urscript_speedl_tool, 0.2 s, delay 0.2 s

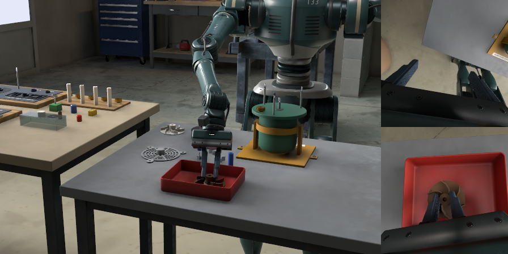R 55 563 1398, -8 87 -49, -99 0 16, 22. L 685 289 1666, 0 100 0, -97 0 24, 110. Base. Camera 599, 0 29 96, 100 0 0

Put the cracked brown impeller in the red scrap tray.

speedl(in_tool([0.002, 0.000, 0.001, -0.02, 0.03, -0.01]), a=5) # right
rq_move(125) # right
speedl(in_tool([0.000, 0.000, 0.000, 0.00, 0.00, 0.00]), a=5) # left
rq_move(0) # left
set_base([0.000, 0.000, 0.00])
